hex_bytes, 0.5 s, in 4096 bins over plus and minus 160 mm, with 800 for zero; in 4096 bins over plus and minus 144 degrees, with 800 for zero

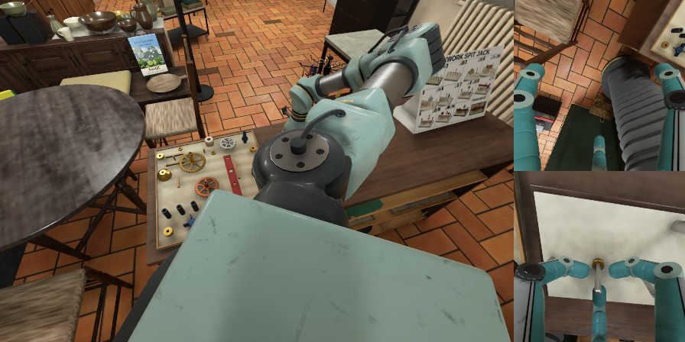R 146 603 569, 1 100 0, 100 -1 -4, 28, tips 0 -22 132, 19 10 132, -19 11 132. L -458 279 21, 0 100 0, 32 0 95, 142, tips 0 82 147, 71 -41 147, -71 -41 147. Base. Head -71 53. Camera 653, 0 80 60, 100 0 0

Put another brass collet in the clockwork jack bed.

62673A5B0800800800CD28008008008008008008008008007FD7FC7FF800800800000800800800800800800800800800800800800800800
